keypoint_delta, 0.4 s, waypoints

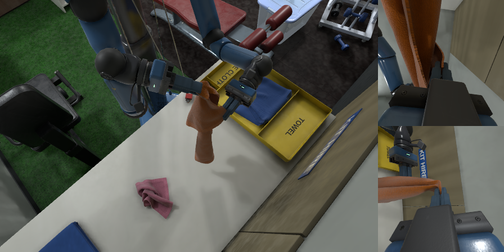R -1 522 341, 95 29 -16, 26 -95 -19, 5. L 88 704 353, -62 14 -77, 76 -11 -64, 8. Base. Camera 1206, -4 91 41, 100 4 0

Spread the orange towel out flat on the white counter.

R507503499498500487495509488 L509479518527522489518530491 B500500500
